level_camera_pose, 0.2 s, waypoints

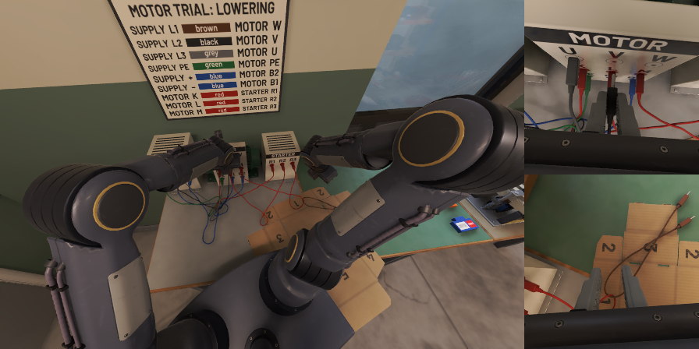R 238 545 422, 38 88 27, 57 0 -82, 24. L -140 550 472, -6 88 47, 99 0 13, 11. Base. Head -31 52. Camera 749, 0 78 62, 100 0 0
R560636355538588527557500418024 L465638368494588547599500513011 B500500500 E500500

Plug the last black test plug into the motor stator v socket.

R570635353542588521544500410024 L465637369494588547599500513000
